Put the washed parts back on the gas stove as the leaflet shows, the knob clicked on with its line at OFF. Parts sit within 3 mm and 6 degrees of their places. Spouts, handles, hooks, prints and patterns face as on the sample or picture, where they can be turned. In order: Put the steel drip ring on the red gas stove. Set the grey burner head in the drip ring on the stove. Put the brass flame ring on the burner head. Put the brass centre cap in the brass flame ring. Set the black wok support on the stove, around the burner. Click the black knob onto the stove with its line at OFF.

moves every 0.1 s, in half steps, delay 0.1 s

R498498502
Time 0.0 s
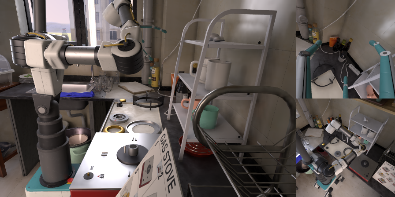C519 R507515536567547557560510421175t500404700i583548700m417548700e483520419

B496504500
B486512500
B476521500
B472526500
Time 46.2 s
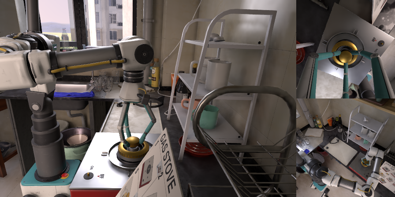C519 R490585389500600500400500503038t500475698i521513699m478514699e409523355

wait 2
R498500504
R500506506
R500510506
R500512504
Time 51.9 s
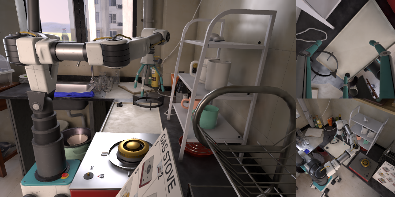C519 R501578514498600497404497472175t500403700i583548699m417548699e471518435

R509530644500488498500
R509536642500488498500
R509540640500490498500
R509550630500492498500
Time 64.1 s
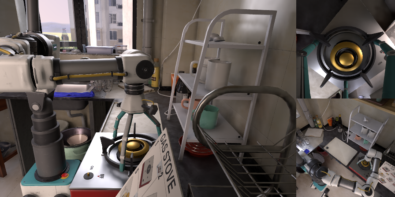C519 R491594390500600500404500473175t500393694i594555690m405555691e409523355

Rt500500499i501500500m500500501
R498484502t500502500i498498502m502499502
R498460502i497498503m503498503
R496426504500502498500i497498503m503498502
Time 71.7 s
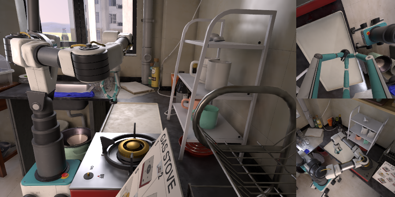C519 R458581477500600500435500576006t500487698i504506697m496506697e454523390

R499472364498526500500t500528488i472480483m528480483
R499476364498526500500t500529488i471479482m529479482
R501476364498526500500t500530487i470478481m530478481
R501478362500526500500i469478480m531478480
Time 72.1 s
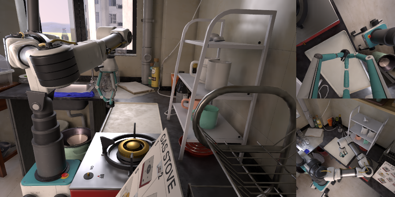C519 R458577454500600500448500585005t500487698i504506697m496506697e436521371

R501478362500526500500t500532486i467477479m532477479
R499480362498526500500t500532485i466477478m533477478
R501480362498528500500t500533484i465476477m534476477
R501482364498528500500t500534484i465475476m536475476
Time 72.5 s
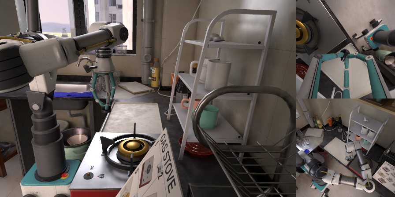C519 R459574431500600500461500592005t500488697i503507697m496507697e414520357

R501484362498526500500t500535484i464474475m537474475
R499486362498526500500t500535483i463474474m538474474
R499490362498526500500t500536483i461473473m539473473
R499492362498526500500t500537482i460472472m540473472
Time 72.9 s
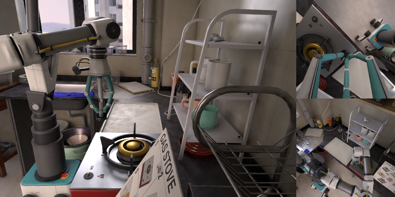C519 R459572408500600500476500597005t500488697i503507697m496507697e394519351

R501494360498526500500t500538481i460472471m541472471
R501498360498524500500t500539481i459471470m542471470
R501502360498520500500t500540480i458471469m542471469
R499510366498518498500t500541479i457470467m543470467e438498496
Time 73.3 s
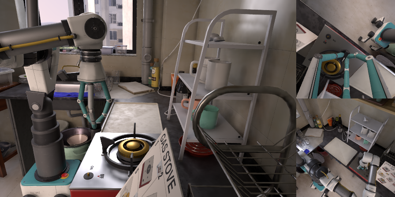C519 R460572384499600500489500599005t500489697i503507697m497507696e380517349

R499520374498516498500i456470466m544470466
R499530396498512498500t500542478i455469465m545469465
R500536428498508500500t500543477i454468464m546468464
R498530460498506500500t500544476i453468463m547468463
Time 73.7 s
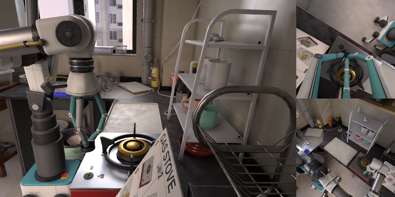C519 R460576366500600500497500600005t500489697i503507696m497507696e373517349

R500518484i452467462m548467462
Rt500545476i451467461m549467461
R498500500t500546474i451466459m550466459
Rt500547474i450466458m550466458
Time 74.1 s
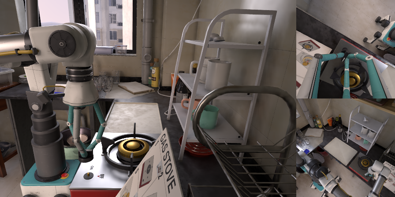C519 R460579363500600500498500600005t500489697i503507696m497507696e373517349

Ri449465457m551465457
Rt500547474
hold
R498502504
R500510502502502498500
R500522502504502498500
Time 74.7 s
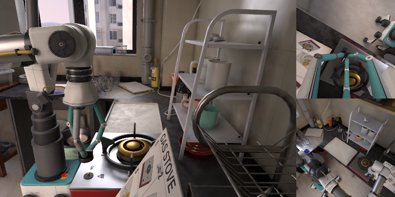C519 R460580363500600500498500600005t500489696i503507696m497507696e372517349

R500536500506504496500
R500544502506502496500
R500546502
R500542502
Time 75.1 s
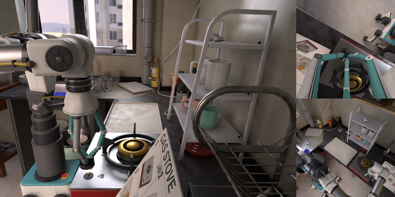C519 R460587363502600503500497600005t500489696i503507696m497507696e371517349

R498536502
R498526502
R498518504
R498510504
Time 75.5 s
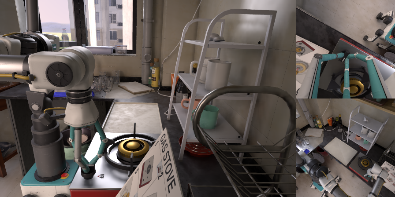C519 R461592363502600503500497600005t500489696i503507696m497507696e370517349

hold
R498500502
hold
hold
hold
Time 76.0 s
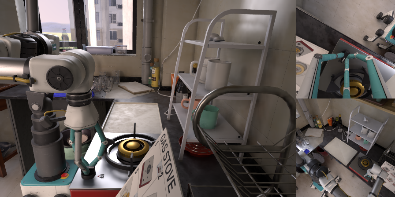C519 R460593363502600503500497600005t500489696i503507696m497507696e370517349

hold
hold
R498496500
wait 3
R498500502
R498504502
R498510502
R498512502
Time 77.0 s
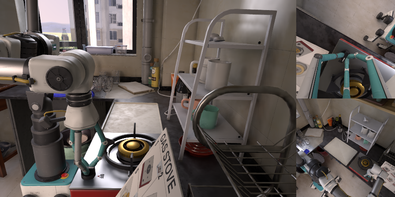C519 R461594363502600503500497600005t500489696i503507696m497507696e370516349

R498516502
R498520502m551466458
R498524502i449466458
R498528502
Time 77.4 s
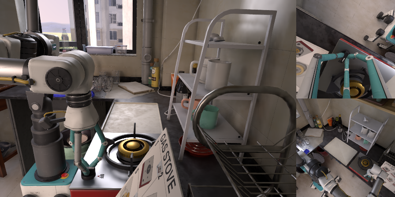C519 R460594363503600503500497600005t500489696i503507696m497507696e370516349

R498532500
R498536500
R498542500i450466459
R500546500
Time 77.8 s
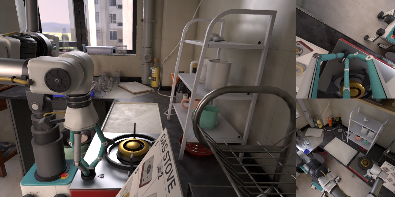C519 R460594364503600503500497600004t500488695i503506695m497506696e370516349

R502502498500500502500
hold
R500502498
Rm550467459
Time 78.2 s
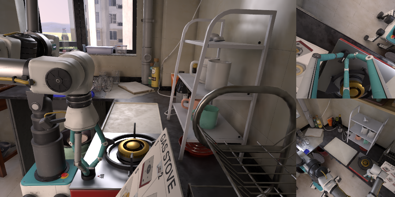C519 R461594364502600503500497600004t500488695i503506695m497506695e371516349

hold
hold
R498498500
R498494500
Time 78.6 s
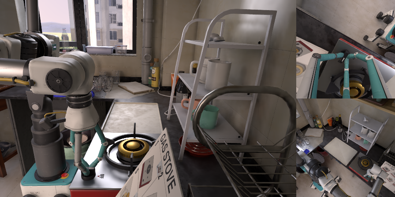C519 R461594364502600504500496600004t500488695i503506695m497506696e370516349

hold
hold
hold
R498496502500500500500
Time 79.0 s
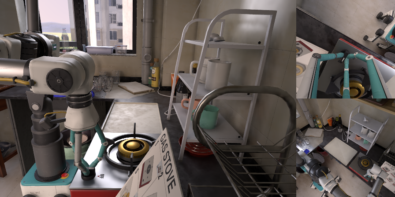C519 R460594364502600503500497600004t500488695i503506696m497506696e370516349

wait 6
Ri451467459m549467459
Rt500535484i464475474m536475474
R498496500t500511497i491492495m509492495
Rt500499500i504500500m496500500
Rt500499500i505500500m495500500
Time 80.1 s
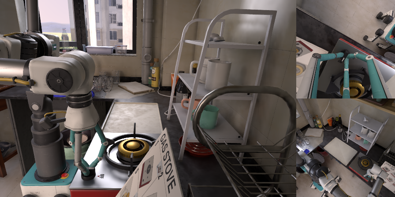C519 R460594364502600504500496600007t500486696i504507696m495507696e370516349

R498498500t500499499i504500500m496500500
hold
R498496500i500498500m500499500
R498488500t500493505i512502504m490501504
R498476500498500498500t500494505i513502504
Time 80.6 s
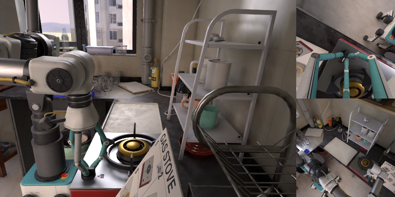C519 R460594364502600504500496600013t500485695i507508696m492508696e370516349

R496460502494500494500t500488504i517506503m484505503
R496446506490500488500t500478501i521511501m478512501
R494432508484500482500t500473500i524514500m474515500
R494422508478500478500t500480499i518511499m481511499
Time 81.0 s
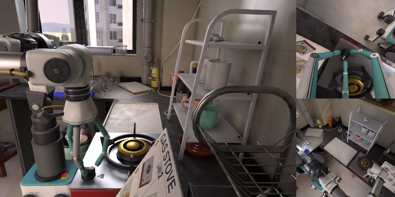C519 R460588363506600500500500600060t500463701i532518700m469518700e367515349

R492414508476500474500
R492410508474500472500i502502500m498502500e452498506
R492410508474500472500
R492412508474500472500
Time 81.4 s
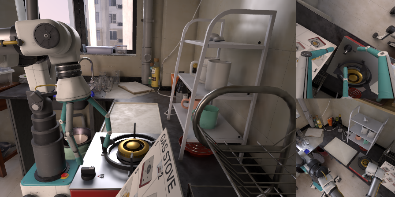C519 R461574363521597486501514599091t500448700i545526700m455526700e359514350

R492420508474500472500
R492428508474500472500
R492436508472500472500
R494444508472500472500
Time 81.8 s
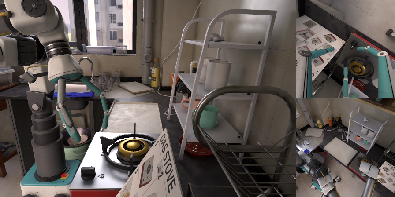C519 R461562363534590474504527596090t500448700i545526700m455526700e355514351

R494454508474500472500
R494464508476500472500
R494474506478500476500
R494482504482500482500e470506510
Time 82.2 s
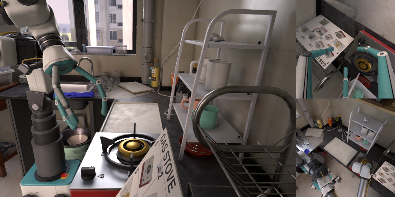C519 R461553363549577459510541591090t500448700i544526700m455526700e347514353

R496490504490500488500e478508508
hold
hold
R498496502
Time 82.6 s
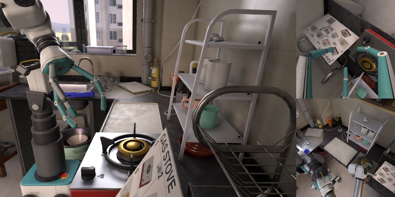C519 R461551363554571455513546588090t500448700i544526700m455526700e345515354

hold
hold
hold
hold
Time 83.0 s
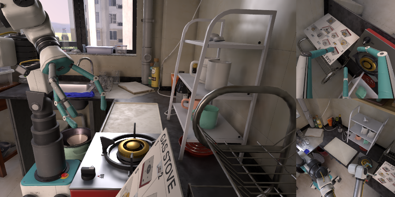C519 R461551363554571455513546588090t500448700i544526700m455526700e345515354

hold
hold
hold
hold
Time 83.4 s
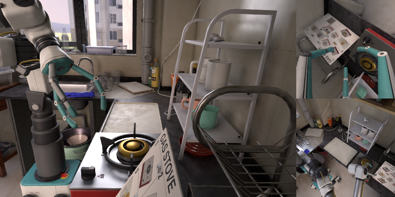C519 R461551363554571455513546588090t500448700i544526700m455526700e345515354

done
